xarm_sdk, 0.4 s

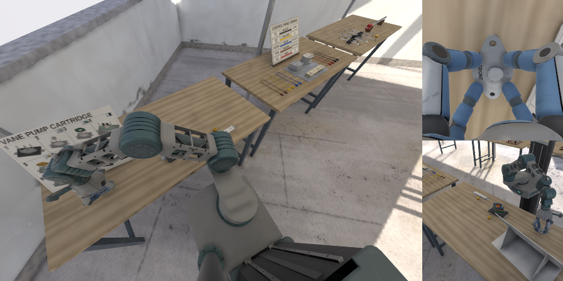R 377 520 68, 13 21 -97, 91 -41 4, 47, tips 0 -32 155, 32 0 155, 0 33 155, -34 0 155. Base. Camera 5 134 717, 51 -23 -83, -41 -91 0
arm.set_servo_cartesian([377.2, 520.4, 67.6, 177.8, -14.0, 66.4])
arm.set_gripper_position(247)
arm.move_thumb(0.0, -32.2, 154.5)
arm.move_index(32.4, 0.0, 155.4)
arm.move_middle(0.0, 33.4, 155.4)
arm.move_ring(-33.5, 0.0, 155.4)
base.move(0.0, 0.0, 0.0)

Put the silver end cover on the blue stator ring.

arm.set_servo_cartesian([403.1, 406.4, 104.5, 170.8, -32.2, 66.5])
arm.set_gripper_position(167)
arm.move_thumb(0.0, -13.5, 146.5)
arm.move_index(-0.3, 0.0, 137.9)
arm.move_middle(0.0, 1.4, 139.4)
arm.move_ring(-2.5, 0.0, 139.4)
